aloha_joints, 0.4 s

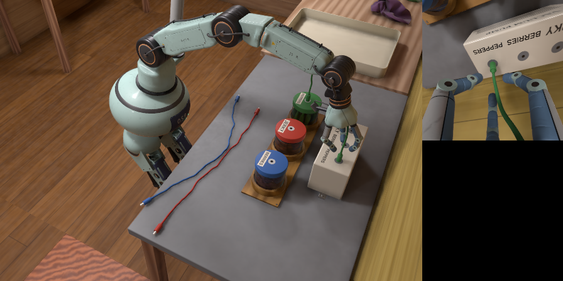R joints 7 46 47 1 63 -52, 711 -87 201, 28 -3 -96, 69 70 18, 42, tips 0 -29 147, 25 15 146, -25 15 146. Torso joints 277. Base. Camera 775 -1044 1106, -34 61 -71, 88 48 0
[0.123, 0.794, 0.818, 0.018, 1.106, -0.900, 0.30, 0.000, -0.029, 0.147, 0.025, 0.015, 0.146, -0.025, 0.015, 0.146, 0.277, 0.000, 0.000, 0.000]

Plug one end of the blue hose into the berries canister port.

[0.123, 0.658, 0.804, 0.010, 1.190, -0.897, 0.29, 0.000, -0.029, 0.146, 0.025, 0.015, 0.146, -0.026, 0.015, 0.147, 0.277, 0.000, 0.000, 0.000]
